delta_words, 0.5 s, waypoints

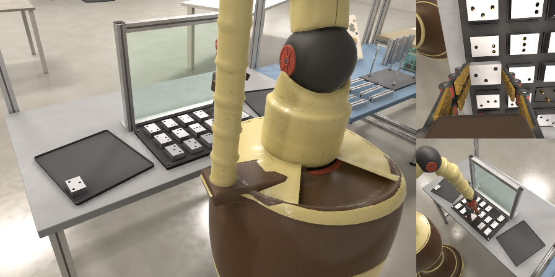R 69 564 999, -2 100 -2, -55 0 84, 60. Base. Camera 648, 2 54 84, 100 -4 0

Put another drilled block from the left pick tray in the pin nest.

R right 19 down 7 away 14 tipright 1 close 10 B500500500
